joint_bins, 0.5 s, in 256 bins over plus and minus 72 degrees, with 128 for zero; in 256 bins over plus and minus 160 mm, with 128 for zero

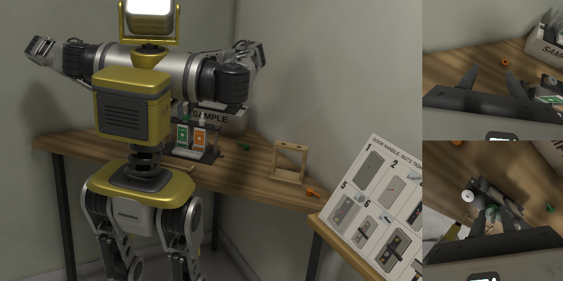R joints 89 0 -108 71 95 -73 -156, 457 52 143, 1 0 -100, 73 -68 0, 31. L joints 77 59 -123 134 0 -81 -66, 408 253 138, 77 18 -62, 23 -97 0, 60. Torso joints 473. Base. Camera -1036 -500 848, 85 26 -45, 31 -95 5

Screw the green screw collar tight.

129 128 127 128 128 129 226 2 128 128 128 128 128 128 128 139 128 128 128 128
